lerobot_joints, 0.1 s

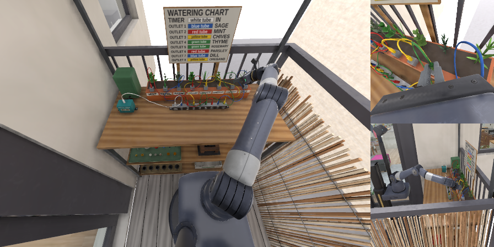R joints 32 72 24 50 72 -82, 761 -243 165, 59 49 -64, 63 -78 -1, 12. Torso joints 530. Base. Camera 14 149 697, 58 -3 -81, -4 -100 0
{"j1.pos": 31.8, "j2.pos": 72.3, "j3.pos": 24.1, "j4.pos": 50.2, "j5.pos": 71.6, "j6.pos": -82.3, "grip.pos": 11, "t1.pos": 530.0, "forward.pos": 0.0, "left.pos": 0.0, "turn_left.pos": 0.0}

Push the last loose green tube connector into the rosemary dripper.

{"j1.pos": 31.8, "j2.pos": 72.1, "j3.pos": 24.8, "j4.pos": 50.4, "j5.pos": 71.3, "j6.pos": -82.7, "grip.pos": 0, "t1.pos": 530.0, "forward.pos": 0.0, "left.pos": 0.0, "turn_left.pos": 0.0}
